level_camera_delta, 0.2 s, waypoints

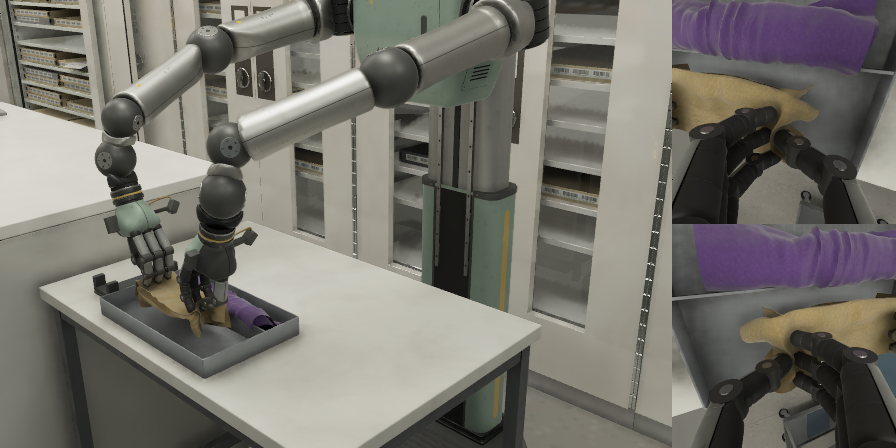R -366 571 1306, 25 94 -23, 66 -34 -67, 0, tips 0 -1 143, 23 15 146, 0 16 148, -23 15 146. L -243 573 1180, -24 94 25, 67 34 -66, 1, tips 0 -1 143, 23 -16 146, 0 -19 147, -23 -8 145. Base. Camera 662, -1 34 94, 100 2 0

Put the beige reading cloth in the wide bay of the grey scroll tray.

R497555499501500503500t500503498i500500500m500492497r500500500 L498554499498500500500t500496498i500500500m500506498r500501500 B500500500
